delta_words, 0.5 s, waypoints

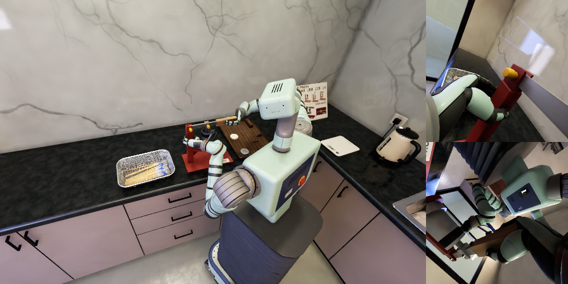R 104 642 962, -94 -9 -34, 34 0 -94, 17, tips 13 25 104, 19 54 105, 3 55 105. L -96 705 880, -33 26 91, 94 0 34, 29, tips 12 -20 104, 18 -62 106, 3 -62 105. Base. Camera 918, 3 64 77, 100 -5 0

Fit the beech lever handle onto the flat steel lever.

R left 19 up 2 near 10 tipaway 0 close 14t502524491i498484494m501491496 L right 0 tipaway 0 close 14t501476492i499520494m500512496 B500500500
